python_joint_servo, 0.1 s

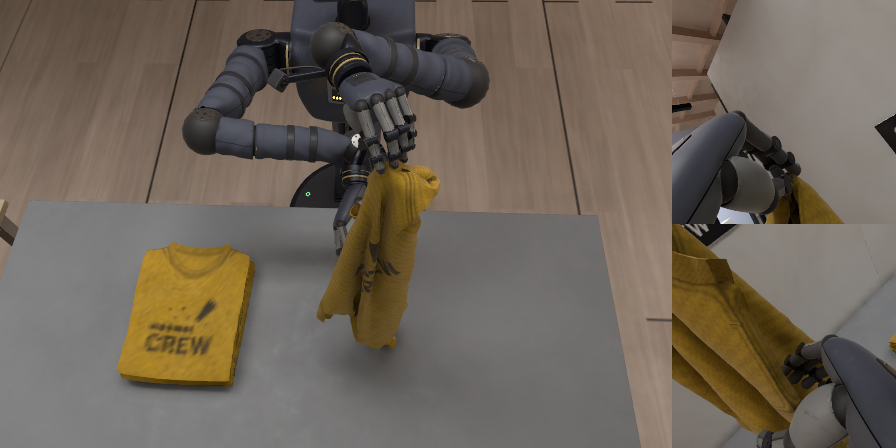R joints 108 14 -98 111 -150 90 -2, 590 63 1161, 73 61 -31, 64 -77 0, 60, tips 15 10 125, 21 84 125, 4 84 125, -12 85 122, -28 87 109. L joints 126 2 -70 59 16 -91 55, 638 70 1531, 79 37 -50, -45 -21 -87, 0, tips 12 -43 123, 24 -52 126, 4 -56 125, -12 -49 122, -28 -50 109. Torso joints 654. Base. Camera 1087 54 2179, -48 -6 -88, -5 100 -4
right.servo_j([1.887, 0.248, -1.712, 1.932, -2.618, 1.569, -0.028])
right.gripper.move(0.060)
right.move_thumb(0.015, 0.010, 0.125)
right.move_index(0.021, 0.084, 0.125)
right.move_middle(0.004, 0.084, 0.125)
right.move_ring(-0.012, 0.085, 0.122)
right.move_little(-0.028, 0.087, 0.109)
left.servo_j([2.206, 0.044, -1.219, 1.026, 0.277, -1.586, 0.965])
left.gripper.move(0.000)
left.move_thumb(0.012, -0.043, 0.123)
left.move_index(0.024, -0.052, 0.126)
left.move_middle(0.004, -0.056, 0.125)
left.move_ring(-0.012, -0.049, 0.122)
left.move_little(-0.028, -0.050, 0.109)
torso.move(0.654)
base.move(0.000, 0.000, 0.000)

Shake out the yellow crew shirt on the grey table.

right.servo_j([1.886, 0.247, -1.713, 1.924, -2.620, 1.564, -0.030])
right.gripper.move(0.054)
right.move_thumb(0.015, 0.014, 0.125)
right.move_index(0.021, 0.079, 0.125)
right.move_middle(0.004, 0.079, 0.125)
right.move_ring(-0.012, 0.080, 0.122)
right.move_little(-0.028, 0.082, 0.109)
left.move_thumb(0.019, -0.070, 0.109)
left.move_index(0.019, -0.035, 0.118)
left.move_middle(0.005, -0.049, 0.122)
left.move_ring(-0.013, -0.049, 0.121)
